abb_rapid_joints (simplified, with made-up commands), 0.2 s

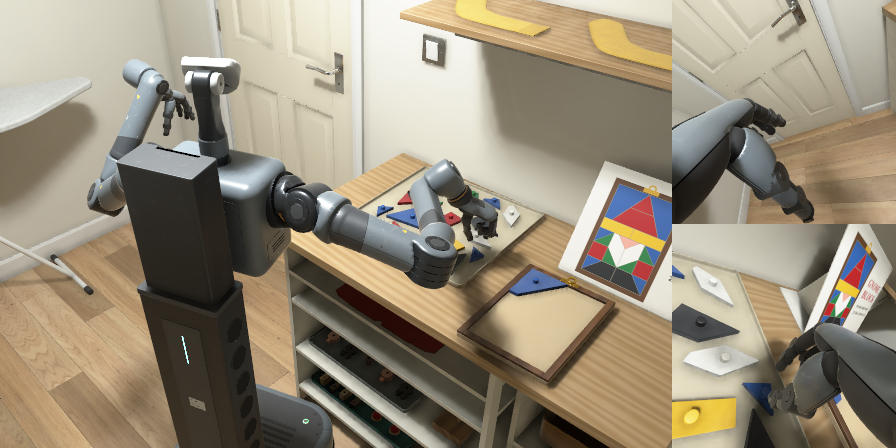R joints -21 79 7 123 38 -89 96, 439 -524 73, -1 -1 -100, 37 -93 1, 14, tips 17 25 124, 25 68 125, 6 44 75, -13 40 66. L joints 8 49 31 131 58 -108 16, 450 426 228, 0 0 -100, -100 0 0, 96, tips 17 13 122, 29 -106 123, 6 -107 125, -18 -107 121. Torso joints 575. Base. Camera -999 -796 1105, 74 36 -57, 42 -91 -3
T_ROB_R: MoveAbsJ [-20.6,79.3,7.4,123.5,38.1,-88.7,95.8], v10, fine, tool0;
T_ROB_R: g_MoveTo 14.4;
T_ROB_R: Set_thumb [16.6,25.0,123.7];
T_ROB_R: Set_index [25.4,67.7,124.6];
T_ROB_R: Set_middle [5.6,44.1,74.5];
T_ROB_R: Set_ring [-13.1,40.3,66.4];
T_ROB_L: MoveAbsJ [7.6,48.9,31.0,130.9,57.8,-108.2,15.9], v10, fine, tool0;
T_ROB_L: g_MoveTo 96.0;
T_ROB_L: Set_thumb [16.9,12.6,122.0];
T_ROB_L: Set_index [29.1,-106.0,123.5];
T_ROB_L: Set_middle [5.6,-106.9,124.6];
T_ROB_L: Set_ring [-18.0,-107.0,121.0];
Set_torso [574.8];
Set_base [0.0,0.0,0.0];

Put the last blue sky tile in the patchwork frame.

T_ROB_R: MoveAbsJ [-12.5,81.7,-1.7,127.2,38.0,-85.6,93.6], v400, fine, tool0;
T_ROB_R: Set_thumb [17.3,24.6,123.7];
T_ROB_R: Set_middle [5.6,44.1,74.3];
T_ROB_R: Set_ring [-13.2,40.3,66.5];
T_ROB_L: MoveAbsJ [7.5,48.9,31.0,130.9,57.8,-108.2,15.9], v10, fine, tool0;
